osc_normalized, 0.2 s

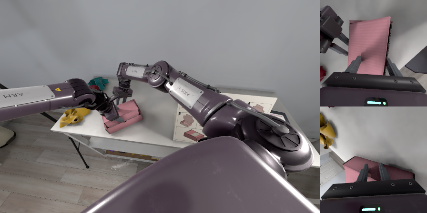R 637 -54 43, -20 52 -83, -5 -85 -52, 30. L 526 -25 95, 17 -27 -95, -98 6 -19, 71. Base. Head -33 53. Camera 118 -40 611, 51 -33 -80, -54 -84 0

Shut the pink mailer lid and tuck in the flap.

[0.000, 0.000, 0.000, 0.000, 0.000, 0.000, 0.45, 0.000, 0.000, 0.000, 0.000, 0.000, 0.000, -0.28, 0.000, 0.000, 0.000, 0.000, 0.000]
